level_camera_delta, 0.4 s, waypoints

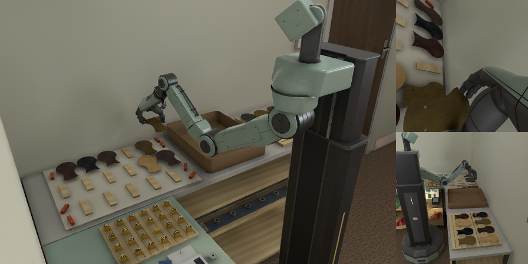R -237 716 1542, 13 92 36, -98 6 20, 82, tips 19 6 149, 31 108 150, 8 108 150, -13 48 78. Base. Camera 879, -1 45 89, 100 2 0

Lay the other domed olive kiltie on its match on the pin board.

R551501515500500496498t500501500i500498500m500499500r500500499 B500500500
